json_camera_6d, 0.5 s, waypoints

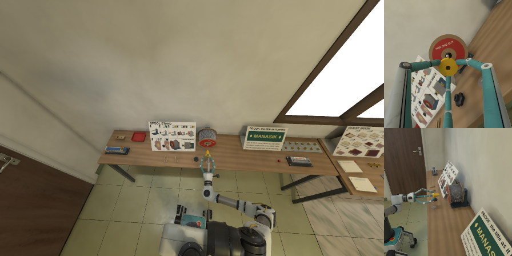R 134 243 1089, 6 -79 61, 0 61 79, 44, tips 0 -28 198, 24 15 199, -25 15 199. Base. Camera 1906, 0 -61 -79
{"arm": {"position": [0.134, 0.243, 1.089], "rotation": [0.998, 0.047, -0.038, 0.001, 0.611, 0.792], "gripper": 0.044, "thumb": [0.000, -0.028, 0.198], "index": [0.024, 0.015, 0.199], "middle": [-0.025, 0.015, 0.199]}, "base": [0.000, 0.000, 0.000]}

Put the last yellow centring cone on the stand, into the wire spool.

{"arm": {"position": [0.138, 0.185, 1.129], "rotation": [0.999, 0.040, -0.030, -0.002, 0.631, 0.776], "gripper": 0.029, "thumb": [0.000, -0.001, 0.190], "index": [-0.010, -0.005, 0.184], "middle": [0.010, -0.006, 0.184]}, "base": [0.000, 0.000, 0.000]}
